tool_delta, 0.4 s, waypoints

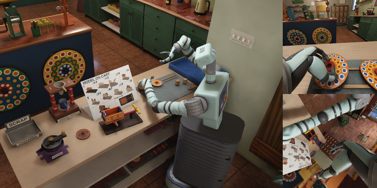R 179 867 1603, -92 36 15, -5 25 -97, 72, tips 12 -3 104, 18 81 105, 4 81 106. L 72 1245 1792, 35 75 56, 85 0 -53, 13, tips 14 -22 90, 15 -58 91, 5 -37 57. Base. Camera 2088, 2 60 80, 100 -4 0

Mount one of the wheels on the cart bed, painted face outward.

R500500500500500500501t500500500i500500500m500500500 L508500492500500500487t500492497i501509497m500500496 B500500500
